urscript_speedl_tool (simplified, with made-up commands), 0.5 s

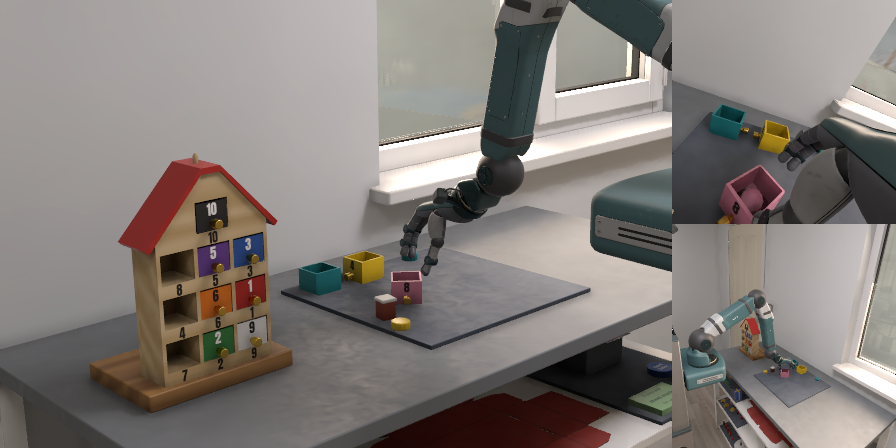R 125 557 1826, -36 93 2, -34 -15 93, 60, tips 15 9 124, 21 84 125, 5 84 126. Base. Camera 638, -1 26 97, 100 3 0

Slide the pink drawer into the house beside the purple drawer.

speedl(in_tool([0.030, -0.010, -0.012, -0.02, -0.67, -1.03]), a=5)
rq_move(95)
set_thumb([0.000, 0.000, 0.000])
set_index([0.000, 0.000, 0.000])
set_middle([0.000, 0.000, 0.000])
set_base([0.000, 0.000, 0.000])
